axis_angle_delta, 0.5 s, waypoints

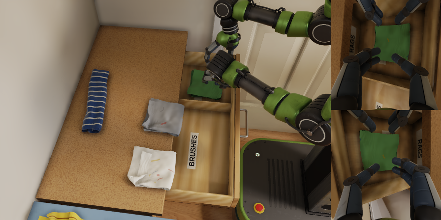R 420 -266 741, 38 38 -85, 91 0 41, 26, tips 0 -22 146, 12 21 146, -12 21 146. L 420 -176 741, 35 -49 -80, -91 0 -41, 24, tips 0 21 145, 12 -20 146, -12 -20 146. Base. Camera 464 633 1697, 10 -56 -82, -99 -14 -3

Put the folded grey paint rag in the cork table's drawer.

right position: 0.7 0.1 4.6; rotation: 0.04 -1.00 0.00 8.7; gripper: 2.7; thumb: 0.0 0.0 0.0; index: 0.0 0.0 0.0; middle: 0.0 0.0 0.0
left position: 0.7 0.0 4.6; rotation: 0.03 -1.00 0.00 8.7; thumb: 0.0 0.0 0.0; index: 0.0 0.0 0.0; middle: 0.0 0.0 0.0
